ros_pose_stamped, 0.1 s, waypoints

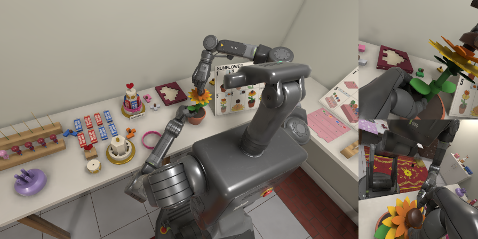R 464 -164 240, 0 0 -100, -70 71 0, 29, tips 14 16 124, 15 77 125, 6 44 67, -10 41 59, -22 41 52. L 465 -142 79, 4 -90 -42, -100 -3 -3, 2, tips 19 -35 123, 18 -59 124, 7 -43 74, -10 -41 65, -21 -40 59. Base. Camera -138 312 886, 55 -34 -76, -43 -90 8
right_pose: {position: {x: 0.4641, y: -0.1638, z: 0.2397}, orientation: {x: -0.381, y: 0.925, z: 0.001, w: 0.001}}
right_gripper: {position: 0.0293}
right_thumb: {thumb_x: 0.0142, thumb_y: 0.0160, thumb_z: 0.1243}
right_index: {index_x: 0.0151, index_y: 0.0770, index_z: 0.1254}
right_middle: {middle_x: 0.0060, middle_y: 0.0436, middle_z: 0.0671}
right_ring: {ring_x: -0.0098, ring_y: 0.0406, ring_z: 0.0587}
right_little: {little_x: -0.0218, little_y: 0.0406, little_z: 0.0524}
left_pose: {position: {x: 0.4645, y: -0.1417, z: 0.0787}, orientation: {x: 0.601, y: -0.593, z: 0.395, w: 0.363}}
left_gripper: {position: 0.0017}
left_thumb: {thumb_x: 0.0194, thumb_y: -0.0345, thumb_z: 0.1234}
left_index: {index_x: 0.0178, index_y: -0.0589, index_z: 0.1241}
left_middle: {middle_x: 0.0066, middle_y: -0.0434, middle_z: 0.0735}
left_ring: {ring_x: -0.0096, ring_y: -0.0407, ring_z: 0.0650}
left_little: {little_x: -0.0214, little_y: -0.0396, little_z: 0.0588}
base: {forward: 0.0000, left: 0.0000, turn_left: 0.000}

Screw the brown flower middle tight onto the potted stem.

right_pose: {position: {x: 0.4659, y: -0.1646, z: 0.2377}, orientation: {x: -0.755, y: 0.656, z: -0.003, w: 0.000}}
right_gripper: {position: 0.0298}
right_thumb: {thumb_x: 0.0152, thumb_y: 0.0160, thumb_z: 0.1243}
right_index: {index_x: 0.0151, index_y: 0.0764, index_z: 0.1254}
right_middle: {middle_x: 0.0060, middle_y: 0.0436, middle_z: 0.0731}
right_ring: {ring_x: -0.0098, ring_y: 0.0403, ring_z: 0.0635}
right_little: {little_x: -0.0216, little_y: 0.0391, little_z: 0.0584}
left_pose: {position: {x: 0.4624, y: -0.1416, z: 0.0587}, orientation: {x: 0.614, y: -0.593, z: 0.374, w: 0.363}}
left_gripper: {position: 0.0058}
left_thumb: {thumb_x: 0.0154, thumb_y: -0.0316, thumb_z: 0.1239}
left_index: {index_x: 0.0159, index_y: -0.0619, index_z: 0.1252}
left_middle: {middle_x: 0.0066, middle_y: -0.0434, middle_z: 0.0727}
left_ring: {ring_x: -0.0096, ring_y: -0.0407, ring_z: 0.0651}
left_little: {little_x: -0.0210, little_y: -0.0393, little_z: 0.0583}
base: {forward: 0.0006, left: 0.0000, turn_left: 0.000}
